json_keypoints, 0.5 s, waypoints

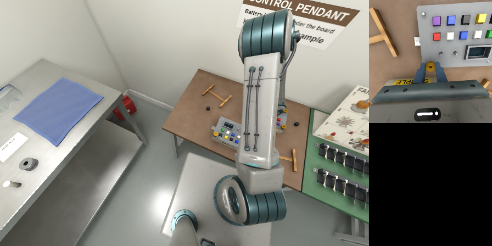R 439 -53 65, 0 0 -100, 8 100 0, 23. Base. Camera -15 172 785, 45 16 -88, 33 -94 0
{"arm": {"points": [438.6, -52.6, 185.2, 436.9, -74.4, 65.2, 440.4, -31.1, 65.2]}, "base": [0.0, 0.0, 0.000]}

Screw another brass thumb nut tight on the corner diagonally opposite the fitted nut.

{"arm": {"points": [437.6, -53.1, 186.1, 434.6, -72.4, 66.2, 441.5, -35.3, 66.0]}, "base": [0.1, 0.0, -0.001]}
